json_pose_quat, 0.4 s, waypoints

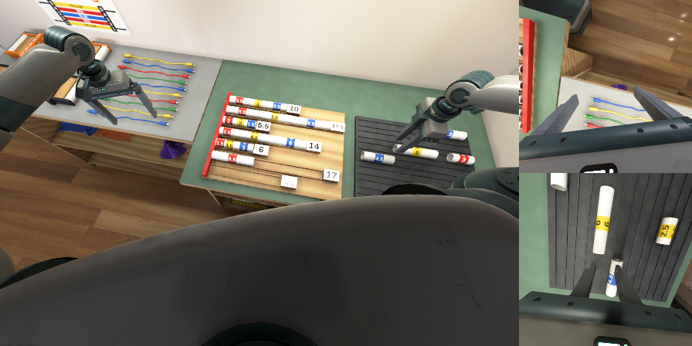R 371 -595 894, 0 0 -100, -92 38 0, 42. L 648 328 948, 0 0 -100, 0 100 0, 128. Base. Head -12 68. Camera 111 -13 1532, 37 -8 -93, -21 -98 0
{"right": {"position": [0.371, -0.595, 0.894], "rotation": [0.000, -0.556, 0.831, 0.002], "gripper": 0.042}, "left": {"position": [0.648, 0.328, 0.948], "rotation": [0.001, 0.000, -1.000, 0.000], "gripper": 0.128}, "base": [0.000, 0.000, 0.000], "head": [-0.210, 1.179]}

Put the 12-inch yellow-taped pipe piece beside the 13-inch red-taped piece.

{"right": {"position": [0.354, -0.696, 0.874], "rotation": [-0.001, -0.556, 0.831, -0.001]}, "head": [-0.207, 1.179]}
